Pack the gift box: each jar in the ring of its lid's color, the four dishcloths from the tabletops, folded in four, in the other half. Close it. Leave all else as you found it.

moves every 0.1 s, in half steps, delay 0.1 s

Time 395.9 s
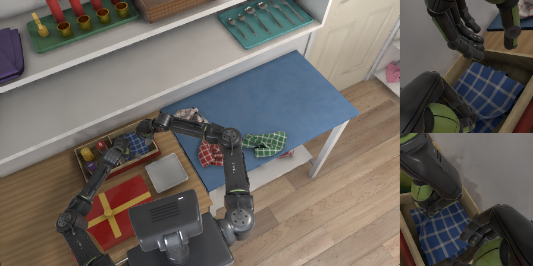C557 R424824454494600500413495549030t515525625i521569625m504570625r488570622l472572609e518768413 L399836444499599514501514401000t512459625i520454624m504449626r487453621l472451610e371791342

R539466493493514513500 L510444492510490500500
R545460492491518514500 L512432491512488501500
R547458490490520516500 L512424493512486501500e492478500
R546460488490518516500 L511426490512486501500e495474505
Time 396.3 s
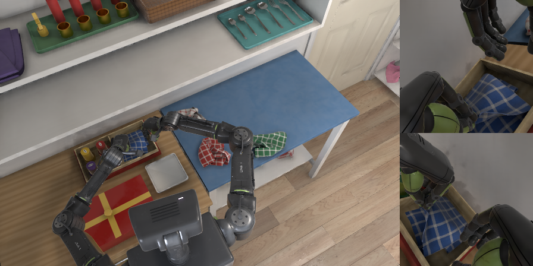C557 R432817453484599495420490560030t515525625i521569625m504570625r488570622l472572609e528767413 L401824443498598522509522403000t512459624i520454624m504449626r487453621l472451610e369789341

R546462486488518516500 L511430486514486503500e495480503
R545464482486518515500 L515430481514486503500e497482503
R542468477484514515500 L517432473510488500500
R540470477480510516500 L517432469508490500500
